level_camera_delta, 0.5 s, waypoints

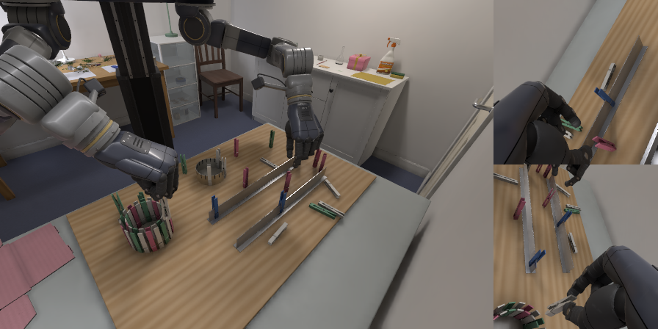R -143 306 296, 1 100 0, 99 -1 16, 0, tips 15 36 124, 17 56 126, 7 44 64, -9 41 57, -21 40 52. L 135 344 473, 0 100 0, -20 0 98, 14, tips 15 -26 124, 15 -68 125, 6 -43 74, -10 -40 66, -21 -40 59. Base. Camera 473, 3 61 79, 100 -4 0

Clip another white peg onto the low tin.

R507500622501488498500t502515495i502485494m500501498r499502499l500501499 L500499500t501500499i500500500m500500500l500500500 B500500500
